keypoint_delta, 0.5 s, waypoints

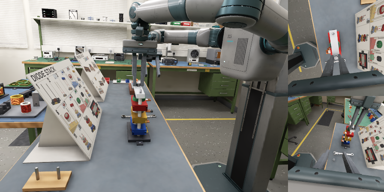R 51 169 965, 10 66 -74, -99 0 -14, 56. L -15 168 740, 0 100 0, -99 0 -14, 19. Camera 365, 1 29 96, 100 -5 0

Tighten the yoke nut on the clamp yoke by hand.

R500500500500500500500500500 L501500500522500518477500483
